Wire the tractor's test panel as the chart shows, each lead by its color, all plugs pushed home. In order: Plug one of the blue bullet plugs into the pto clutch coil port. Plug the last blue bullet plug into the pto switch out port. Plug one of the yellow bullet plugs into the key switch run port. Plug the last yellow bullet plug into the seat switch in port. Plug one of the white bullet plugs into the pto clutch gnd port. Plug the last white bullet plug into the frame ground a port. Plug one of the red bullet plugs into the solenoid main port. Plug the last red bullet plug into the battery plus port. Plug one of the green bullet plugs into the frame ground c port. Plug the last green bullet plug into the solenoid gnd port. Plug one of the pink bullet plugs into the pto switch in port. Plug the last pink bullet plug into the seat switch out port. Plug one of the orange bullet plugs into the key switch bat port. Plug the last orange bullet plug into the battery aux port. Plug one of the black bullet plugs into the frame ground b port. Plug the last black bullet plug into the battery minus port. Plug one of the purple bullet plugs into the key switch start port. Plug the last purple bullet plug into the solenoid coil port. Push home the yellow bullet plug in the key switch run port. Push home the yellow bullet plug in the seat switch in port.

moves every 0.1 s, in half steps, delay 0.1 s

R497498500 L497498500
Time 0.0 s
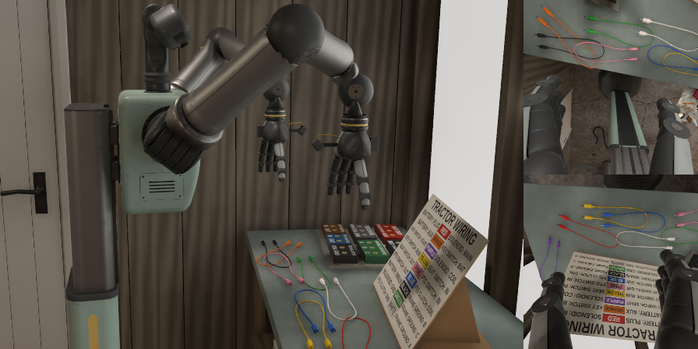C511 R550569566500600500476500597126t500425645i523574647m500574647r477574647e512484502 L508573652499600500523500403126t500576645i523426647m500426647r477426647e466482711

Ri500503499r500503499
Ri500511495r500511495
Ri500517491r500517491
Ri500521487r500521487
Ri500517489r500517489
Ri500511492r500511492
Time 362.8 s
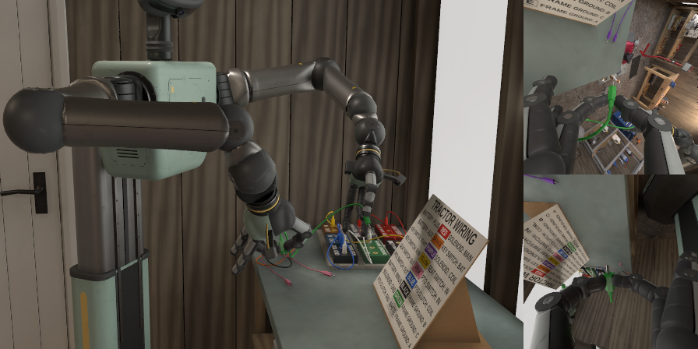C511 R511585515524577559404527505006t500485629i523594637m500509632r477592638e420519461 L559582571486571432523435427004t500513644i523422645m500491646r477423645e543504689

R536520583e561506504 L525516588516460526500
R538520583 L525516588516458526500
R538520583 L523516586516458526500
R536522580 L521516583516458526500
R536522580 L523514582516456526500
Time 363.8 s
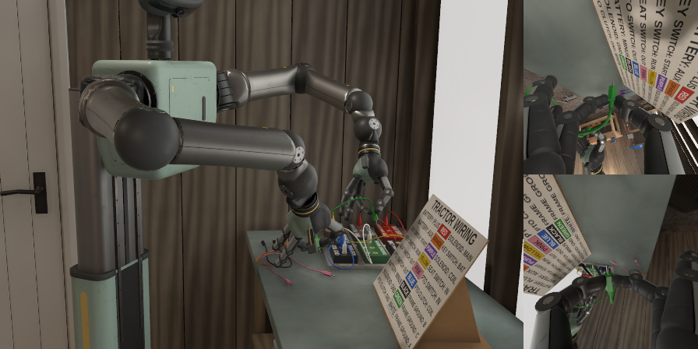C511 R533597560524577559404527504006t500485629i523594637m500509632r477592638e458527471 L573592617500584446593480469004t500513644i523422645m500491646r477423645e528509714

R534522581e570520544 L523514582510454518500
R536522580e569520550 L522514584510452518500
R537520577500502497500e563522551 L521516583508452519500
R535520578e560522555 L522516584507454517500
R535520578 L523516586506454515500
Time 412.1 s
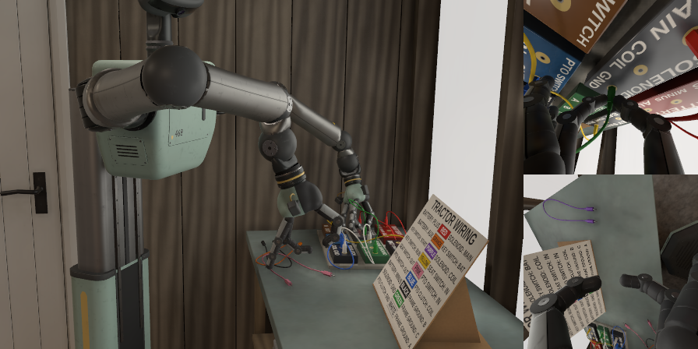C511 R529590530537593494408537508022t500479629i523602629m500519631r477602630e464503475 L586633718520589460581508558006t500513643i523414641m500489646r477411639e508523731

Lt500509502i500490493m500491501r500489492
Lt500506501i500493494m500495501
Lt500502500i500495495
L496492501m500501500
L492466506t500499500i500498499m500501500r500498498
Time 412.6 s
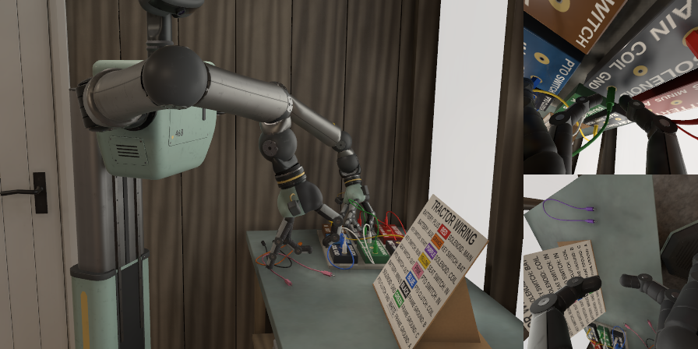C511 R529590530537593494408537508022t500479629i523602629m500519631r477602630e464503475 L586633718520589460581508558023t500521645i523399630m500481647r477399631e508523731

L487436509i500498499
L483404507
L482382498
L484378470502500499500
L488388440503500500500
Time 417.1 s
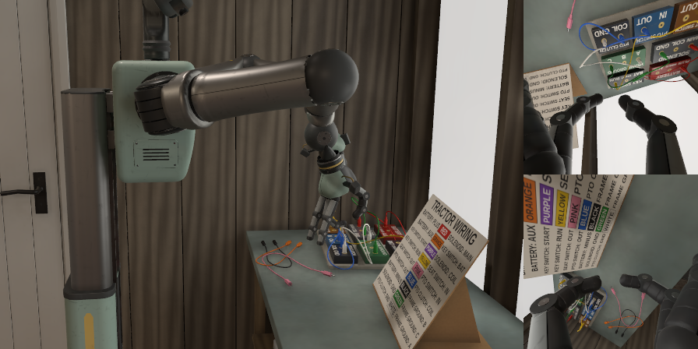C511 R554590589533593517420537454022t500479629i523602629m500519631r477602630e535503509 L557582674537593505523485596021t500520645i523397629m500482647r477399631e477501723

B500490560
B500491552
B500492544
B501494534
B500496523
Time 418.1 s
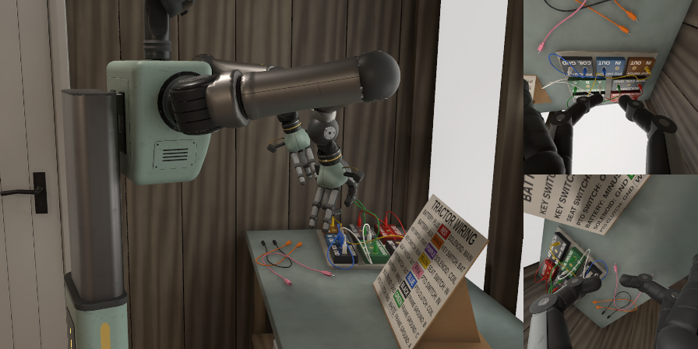C511 R554590613529593524433537436022t500479629i523602629m500519631r477602630e552503529 L536582697535593514500485599021t500520645i523397629m500482647r477399631e451501726

R494508523498502504500
R492518552494502509500
R490526577489504515500
R489534593485508520500
R487542594484510523500
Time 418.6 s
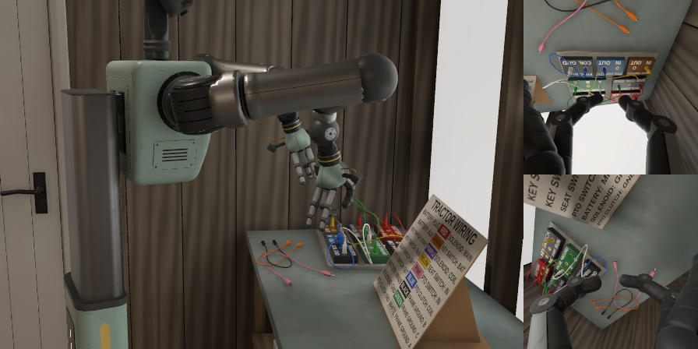C511 R552595628519597516427525437022t500479629i523602629m500519631r477602630e553505549 L537582697534593514500485599021t500520645i523397629m500482647r477399631e451501726

R486554585481510525500e480516629
R491568567481508525500e471518623
R495580549482508523500
R498594526483508521500
R500600507485508517500
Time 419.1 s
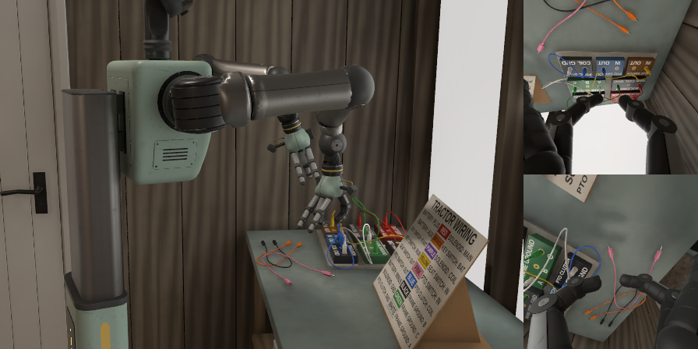C511 R549613645498600498420497441022t500479629i523602629m500519631r477602630e546516580 L536582697535593514500485599021t500520645i523397629m500482647r477399631e451501726

R503580498
R500554497500502503500
R499524496
R497506495500500500500
hold
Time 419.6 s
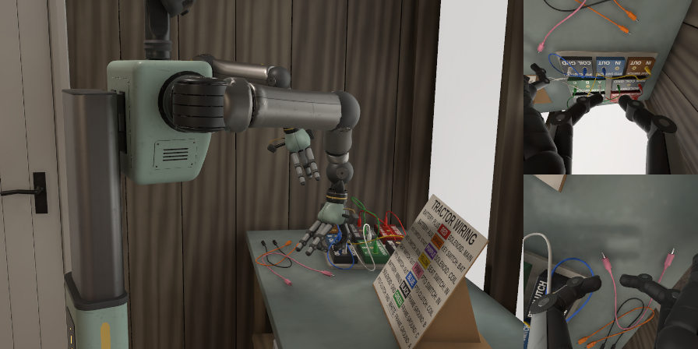C511 R550629645491599494418489444022t500479629i523602629m500519631r477602630e543525585 L536582697535593514500485599021t500520645i523397629m500482647r477399631e451501726

hold
hold
hold
R499512498
R498528501500502500500
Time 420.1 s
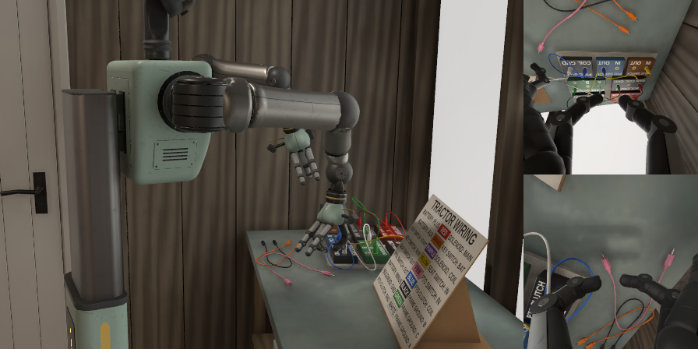C511 R550629646491599494418489444022t500479629i523602629m500519631r477602630e543525585 L536582697535593514500485599021t500520645i523397629m500482647r477399631e451501726

R498544504
R499554506502504499500
R498558504
R500554500
R498542497
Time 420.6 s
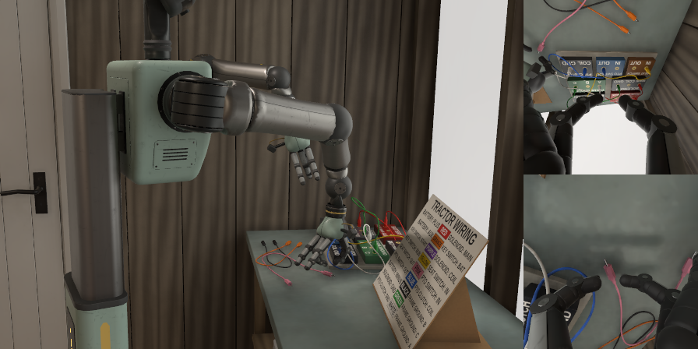C511 R550645647491599494417489445022t500479629i523602629m500519631r477602630e538535590 L536582697535593514500485599021t500520645i523397629m500482647r477399631e451501726

R498528497
R498512497
hold
Rt500499501
R498504497498500501500
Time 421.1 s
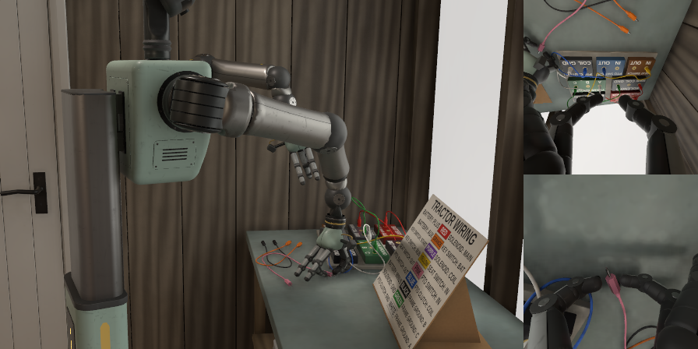C511 R550648647491599495417490445021t500480628i523602629m500519631r477602630e537537591 L536582697535593514500485599021t500520645i523397629m500482647r477399631e451501726

Rt500499502
R495502496
hold
hold
Rt500500502m500498500
Rt500504501m500495500
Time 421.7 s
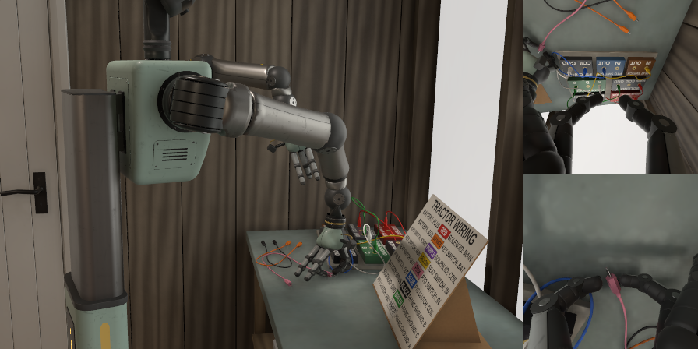C511 R550648647492599494417490446020t500480628i523602629m500519631r477602630e537538591 L536582697535593514500485599021t500520645i523397629m500482647r477399631e451501726

Rm500495500
Rm500495500
Rt500503501m500495500
Rt500503501m500495500
hold
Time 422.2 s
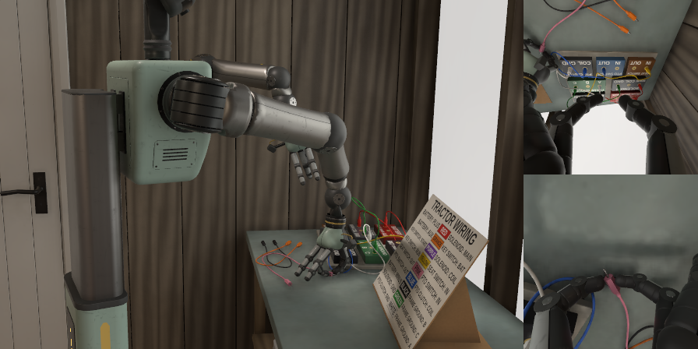C511 R550648648492599494417490446010t500484629i523602629m500512631r477602630e537537591 L536582697535593514500485599021t500520645i523397629m500482647r477399631e451501726

Rt500500499m500498499
Rt500502499i500497502m500495497r500498502
R495504493t500503498i500494505m500494496r500494505
R495498493t500503499i500494505m500494497
R495472493i500495504r500495504
R497440495503500505500i500494504r500495504
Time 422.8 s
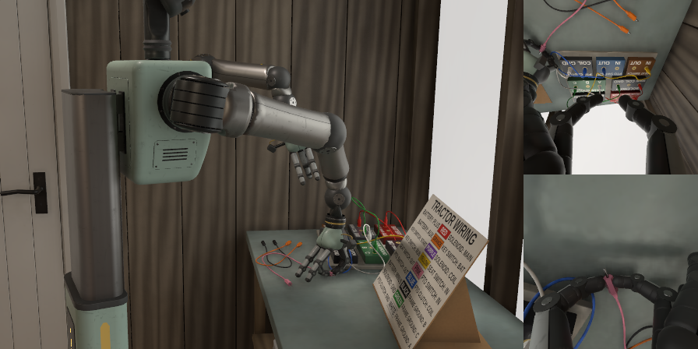C511 R550646647491599494417489445006t500484628i523596634m500508629r477597634e538536590 L536582697535593514500485599021t500520645i523397629m500482647r477399631e451501726

R499406496523492523500t500503499i500494504m500496498r500495504
R500386493545482540500t500504499i500494504m500495498r500495504
R497374495557472536500t500505498i500495504m500494497e559454364
R488370504560464524500t500505498i500494504m500493497e542458378
R479368512561462511500t500505498i500493504m500492496r500498501e528464393
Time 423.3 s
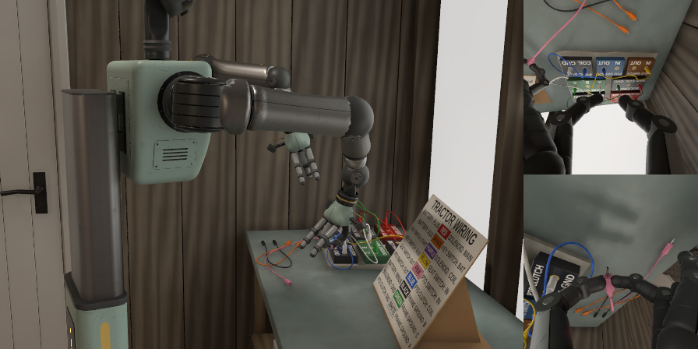C511 R548616648466590527432496427005t500485628i523588640m500509630r477591639e552523561 L537582697535593514500485599021t500520645i523397629m500482647r477399631e451502726

R474370518557466502500i500493504
R472372522554470494500i500493503r500499501
R472376522549472490500i500494503m500493496r500496502
R473372521544474486500
R472372522541476481500t500504498
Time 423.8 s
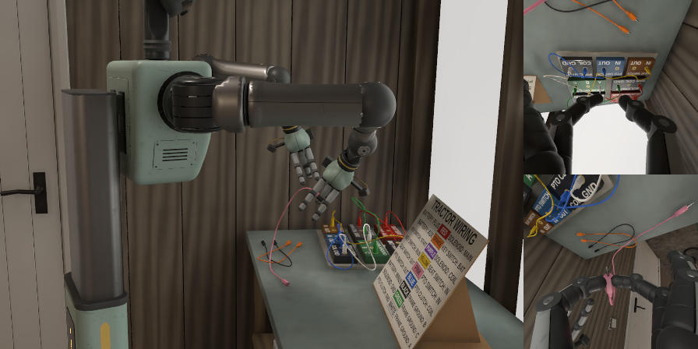C511 R542585654460574554454534418005t500485629i523579644m500509630r477587641e554515540 L536582697535593514500485599021t500520645i523397629m500482647r477399631e451501726

R469372522538480478500m500494497r500496502
R470374521537482479500r500495502
R474372518534484479500e494460477
R479370515530486477500r500496502
R485370510530490477500t500503498i500501499
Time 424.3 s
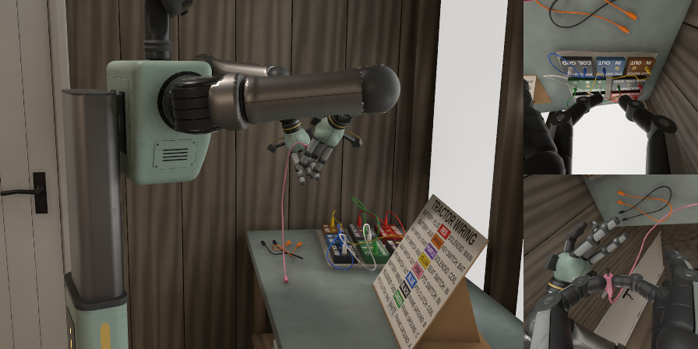C511 R535550660464562570479568429005t500486629i523578645m500509631r477581644e553504532 L536582697535593514500485599021t500520645i523397629m500482647r477399631e451501726

R487370506530494477500i500502499r500499500
R494370502527496476500m500495497r500501499
R496374498526498477500
R496400498522500482500i500502499r500502499e489470484
R496432498515500490500e492480489
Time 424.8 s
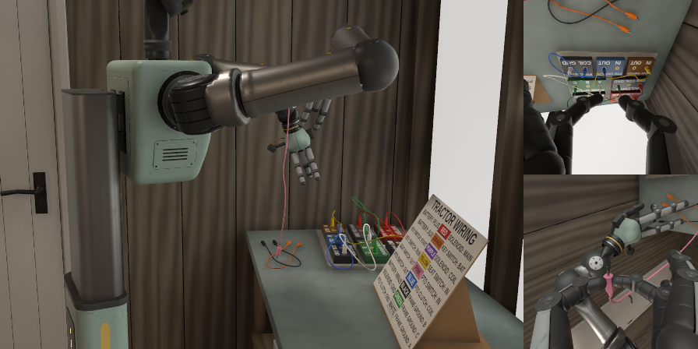C511 R533515661473549583499586449005t500486629i523580644m500509631r477580644e550495526 L536582697535593514500485599021t500520645i523397629m500482647r477399631e451501726

R499464498508500494500
R500486500
hold
hold
hold
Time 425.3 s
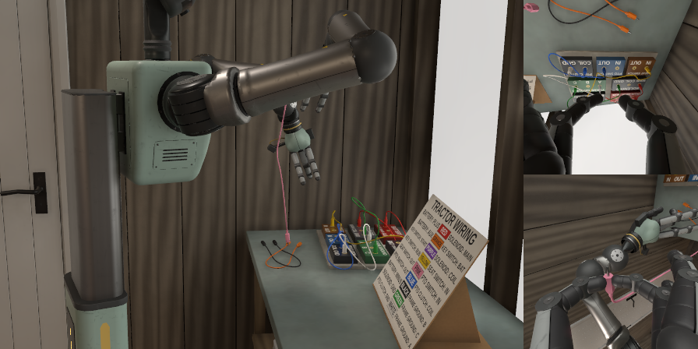C511 R533509662475546585503588453005t500486629i523581643m500509631r477581643e549494526 L537582697535593514500485599021t500520645i523397629m500482647r477399631e451501726

hold
hold
R494500499
hold
hold
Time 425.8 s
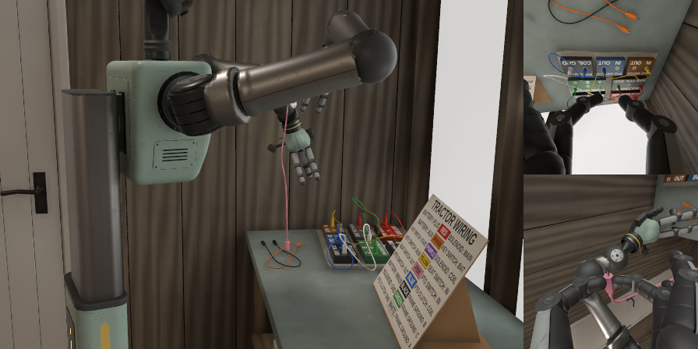C511 R533509662475546585503588453005t500486629i523581643m500509631r477581643e549494526 L536582697535593514500485599021t500520645i523397629m500482647r477399631e451501726

hold
hold
hold
hold
hold
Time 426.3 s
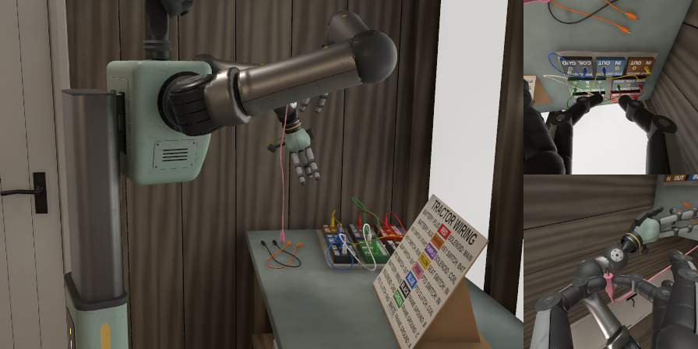C511 R533509662475546585503588453005t500486629i523581643m500509631r477581643e549494526 L536582697535593514500485599021t500520645i523397629m500482647r477399631e451501726

hold
B500501495
B500503484
B501505469
B501507455
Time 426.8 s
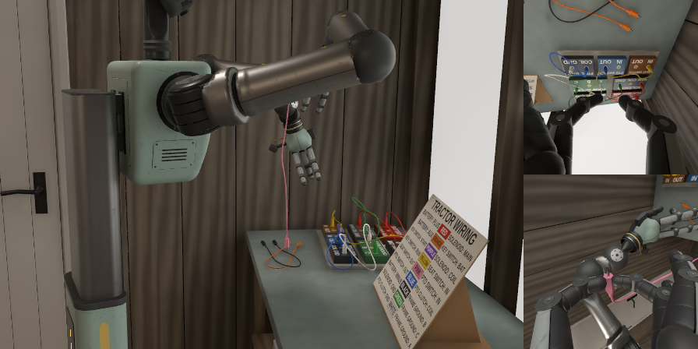C511 R535509659477546586501588453005t500486629i523581643m500509631r477581643e546494521 L540582694535593513503485599021t500520645i523397629m500482647r477399631e457501726

B502509443
B502511435
B502511431
B502511428
B502511430
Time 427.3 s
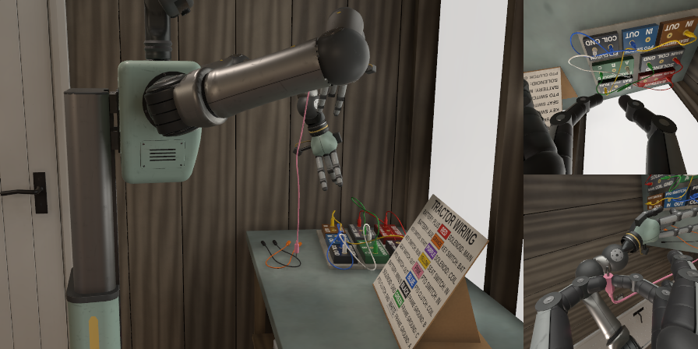C511 R547509637498546589490588454005t500486629i523581643m500509631r477581643e525494499 L560582670537593504526485595021t500520645i523397629m500482647r477399631e489501719

B502511435
B501510442
B501508453
B501505467
B501503481
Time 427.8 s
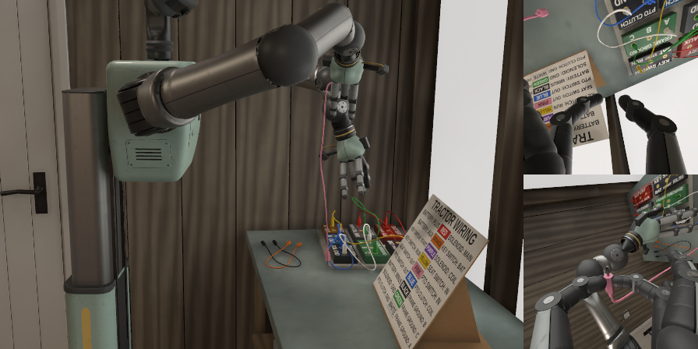C511 R554509615517546587481588457005t500486629i523581643m500509631r477581643e504494486 L573582644537593496546485588021t500520645i523397629m500482647r477399631e512501709

hold
Rt500503499i500499501m500494497
hold
hold
hold
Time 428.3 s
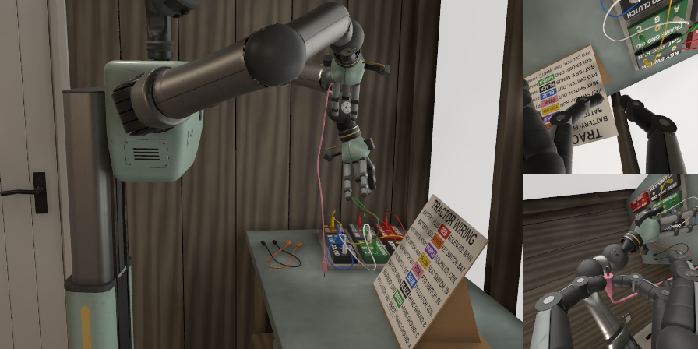C511 R554509613519546587480588457005t500485629i523581644m500508631r477581643e503494486 L574582642537593496548485587021t500520645i523397629m500482647r477399631e514501708

Ri500501499
Rm500495497r500501500
Ri500503498r500502499
Rr500503499
Rt500502499i500503498
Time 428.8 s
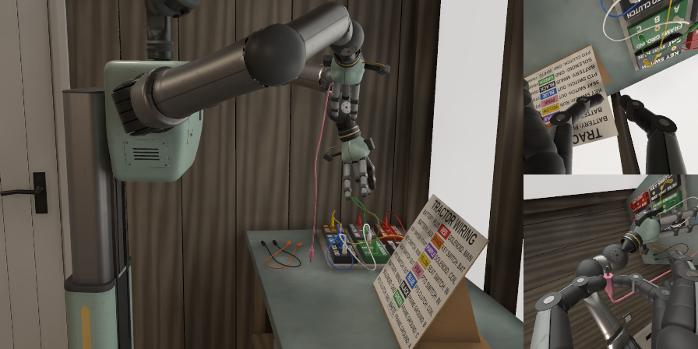C511 R554509613519546587480588457005t500485629i523582643m500508631r477582643e503494486 L574582642537593496548485587021t500520645i523397629m500482647r477399631e514501708

Ri500503499r500503499
hold
Ri500502499r500501499
Rr500501499
hold
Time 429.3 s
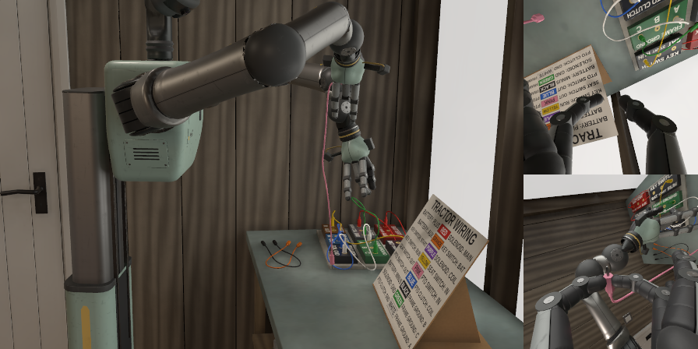C511 R554509613519546587480588457005t500485629i523586641m500508631r477585641e503494486 L574582642537593496548485587021t500520645i523397629m500482647r477399631e514501708

Ri500501499
hold
hold
hold
hold
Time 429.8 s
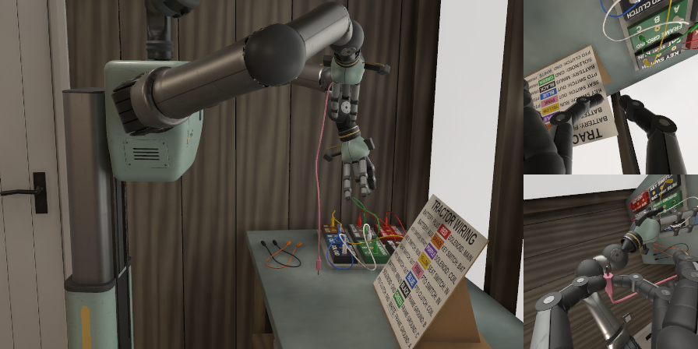C511 R554509613519546587480588457005t500485629i523587640m500508631r477586641e503494486 L574582642537593496548485587021t500520645i523397629m500482647r477399631e514501708

hold
hold
hold
hold
hold
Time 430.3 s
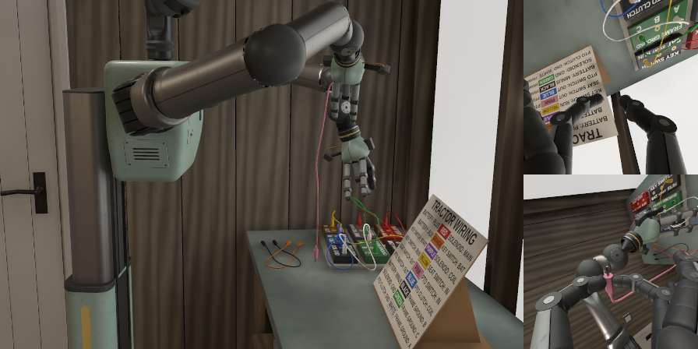C511 R554509613519546587480588457005t500485629i523587640m500508631r477586641e503494486 L574582642537593496548485587021t500520645i523397629m500482647r477399631e514501708

hold
hold
hold
hold
hold
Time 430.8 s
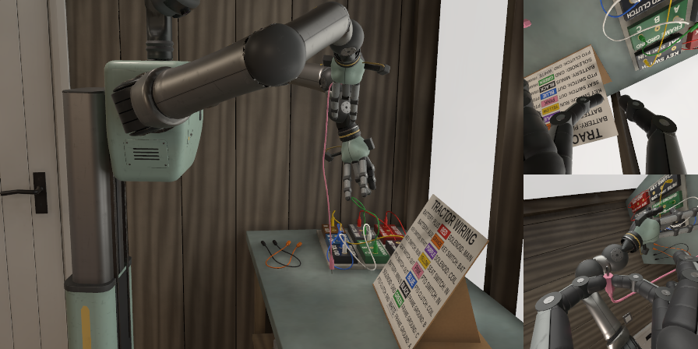C511 R554509613519546587480588457005t500485629i523587640m500508631r477586641e503494486 L574582642537593496548485587021t500520645i523397629m500482647r477399631e514501708

hold
hold
hold
hold
hold
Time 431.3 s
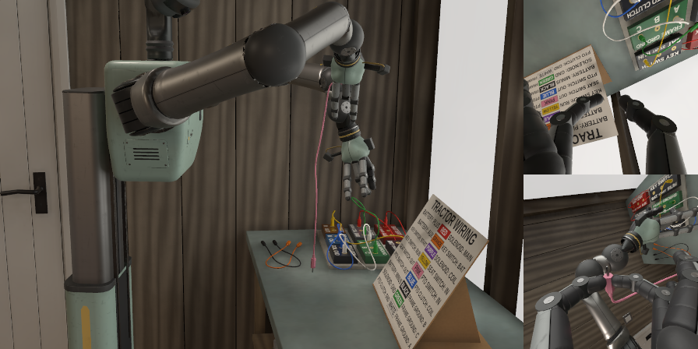C511 R554509613519546587480588457005t500485629i523587640m500508631r477586641e503494486 L574582642537593496548485587021t500520645i523397629m500482647r477399631e514501708

hold
hold
hold
hold
hold
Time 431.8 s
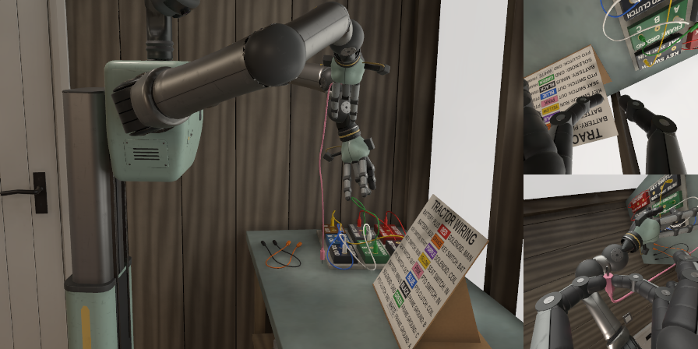C511 R554509613519546587480588457005t500485629i523587640m500508631r477586641e503494486 L574582642537593496548485587021t500520645i523397629m500482647r477399631e514501708

hold
hold
hold
hold
hold
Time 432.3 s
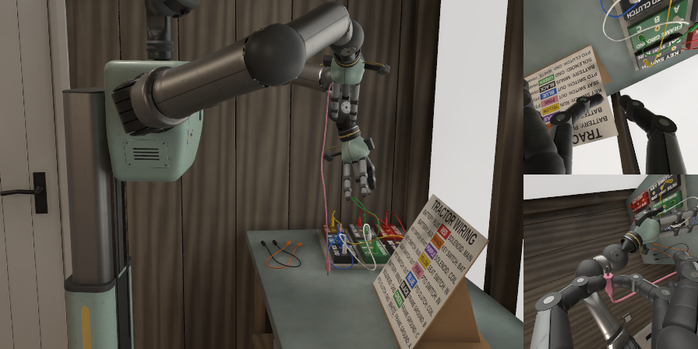C511 R554509613519546587480588457005t500485629i523587640m500508631r477586641e503494486 L574582642537593496548485587021t500520645i523397629m500482647r477399631e514501708

hold
hold
hold
hold
R493498476497502500500
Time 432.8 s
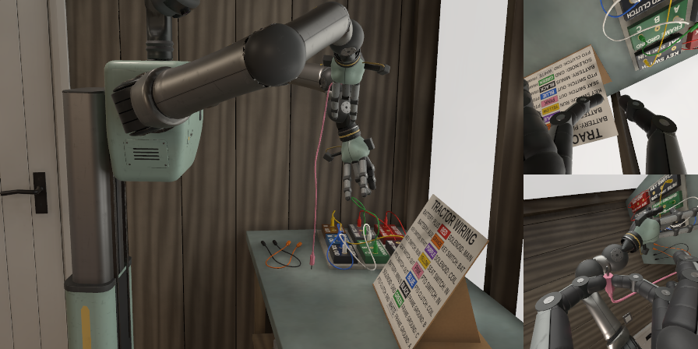C511 R554509613519546587480588457005t500485629i523587640m500508631r477586641e503494486 L574582642537593496548485587021t500520645i523397629m500482647r477399631e514501708

R490498451494504499500
R485496425493508497500
R482496408493510497500
R481498399493510497500
R482504401494510499500
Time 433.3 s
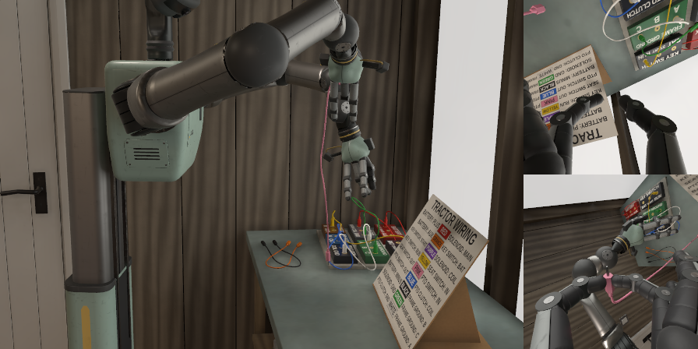C511 R552509595525550583478586454005t500485629i523587640m500508631r477586641e490495473 L574582642537593496548485587021t500520645i523397629m500482647r477399631e514501708

R485518408495512503500
R486530420495512506500e443518460
R489536446496508508500e463516475
R493534473497504507500e485514489
R497528492e498508497
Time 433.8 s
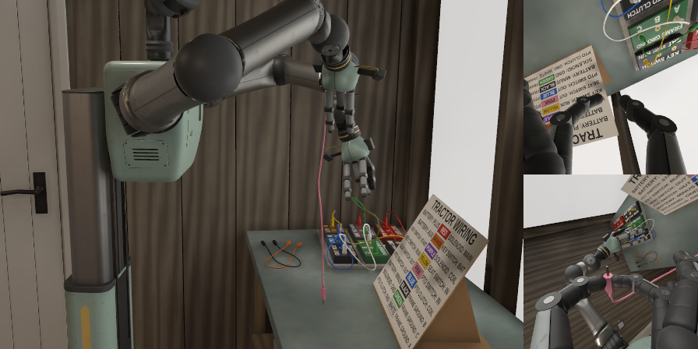C511 R549516574531554578471584454005t500485629i523587640m500508631r477586641e477500463 L574582642537593496548485587021t500520645i523397629m500482647r477399631e514501708

R498520501500500503500
R497514502498500501500
R497514502 L497498502500502500500
R496512501 L495492503500516500500
R496512501 L495484506502534499500
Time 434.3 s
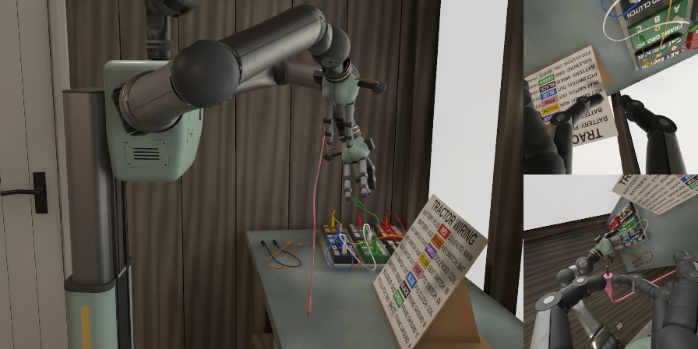C511 R549522574530555578469583453005t500485629i523587640m500508631r477586641e477502463 L574582642537593494552485584021t500520645i523397629m500482647r477399631e513501709

R497512502 L495480511502552499500
R497516507 L496480512502566499500
R503526525501502502500 L496480512501570494500
R506536547501502504500 L496482512500572490500
R512548570499504513500 L498484511499572488500e472502527
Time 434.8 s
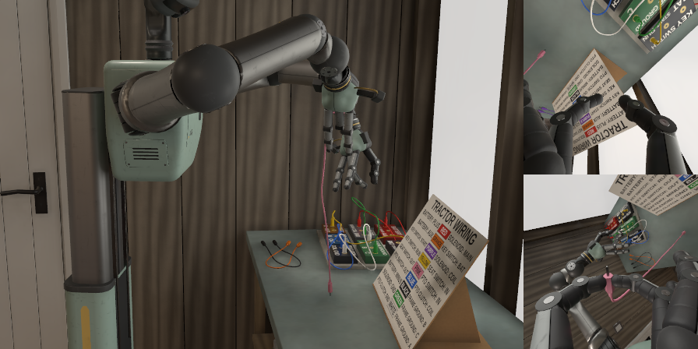C511 R549527577530555578468583454005t500485629i523587640m500508631r477586641e481503465 L574577644532592477586482547021t500520645i523397629m500482647r477399631e504503719

R517558583499508523500 L497484509500572486500e474500523
R517562588499512530500 L497484509497570482500e476504522
R518562585498514533500 L497484509496570481500
R519562580498514536500e578502577 L494484509496568476500
R520562574496516537500 L493486507493568473500
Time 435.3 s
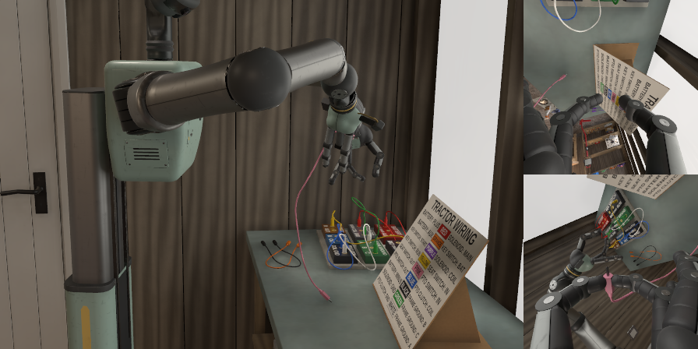C511 R555543600522563575445571456005t500485629i523587640m500508631r477586641e503503482 L573573646524587456593467485021t500520645i523397629m500482647r477399631e497504725

R524564569494518536500 L495484506492566471500
R527568567494518536500 L495484506493566469500
R530572564494518533500 L495484506490564465500
R533574562493518532500 L493484505489564464500
R535576561493516529500 L490486502488560462500
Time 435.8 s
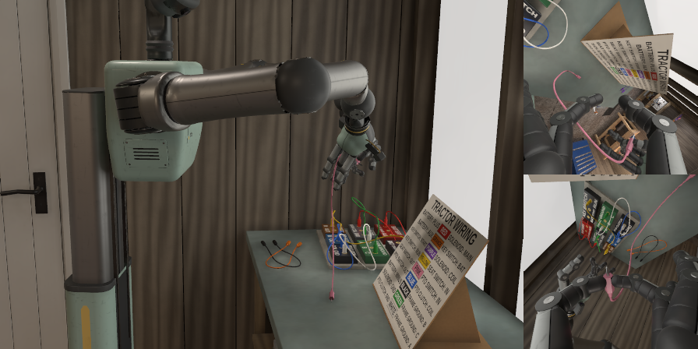C511 R562563619510572568418545464005t500485629i523587640m500508631r477586641e519509506 L572569648515577438556442441021t500520645i523397629m500482647r477399631e493506729

R534574559494516526500 L486488498487558460500e495500503
R526556545495512518500 L480496489486556459500
R517538527497506509500 L477504482487548460500
R505518511 L472516473491530477500
R498502501500502500500 L469520470
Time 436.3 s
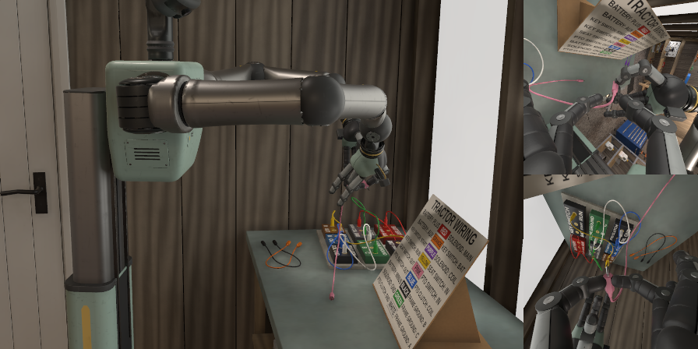C511 R570579631502577564408527471005t500485629i523587640m500508631r477586641e525515523 L568569646506565424499424435021t500520645i523397629m500482647r477399631e491508730

L480514478499502498500
R498498497 L492504491
hold
hold
hold
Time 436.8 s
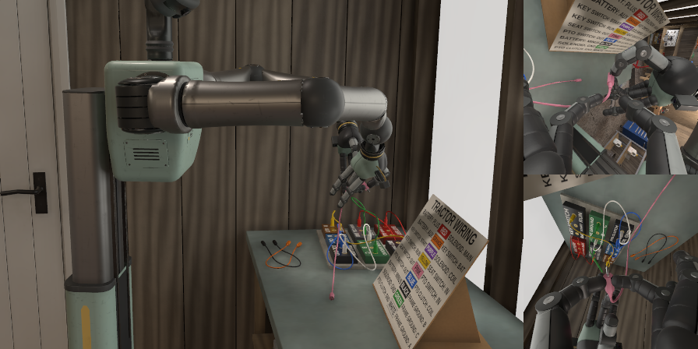C511 R570579631503577564408527472005t500485629i523587640m500508631r477586641e525515523 L565571642505564423497423436021t500520645i523397629m500482647r477399631e491509731

hold
R497496495
R498496494
hold
hold
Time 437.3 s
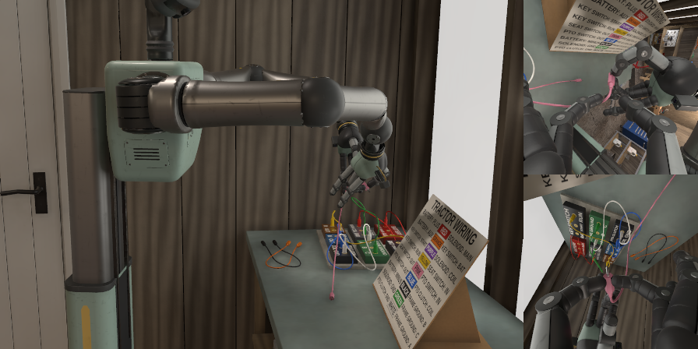C511 R570579631503577564408527472005t500485629i523587640m500508631r477586641e525515523 L565571642505564423497423436021t500520645i523397629m500482647r477399631e491509731

hold
L500504490
L505512482
L510518476497500500500
L512522472494500499500
L510518476
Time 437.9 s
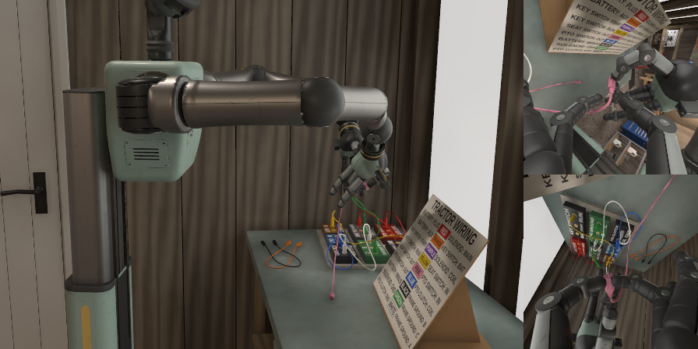C511 R570579631503577564408527472005t500485629i523587640m500508631r477586641e525515523 L567574639505563422497422437021t500520645i523397629m500482647r477399631e494511729

L507512483500500500500
hold
R496496498
L496498498
hold
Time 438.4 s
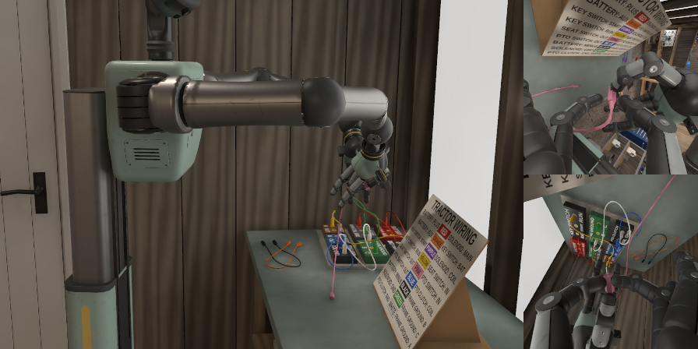C511 R570578631503577564408527472005t500485629i523587640m500508631r477586641e525515523 L569577636504562422497422438021t500520645i523397629m500482647r477399631e496512727

Lt500498500m500502500r500498498
Lt500495500m500505500
Lt500495500m500505500
L495498496t500495500m500505500r500498498
Lt500495500m500505500
Lt500500499m500505500
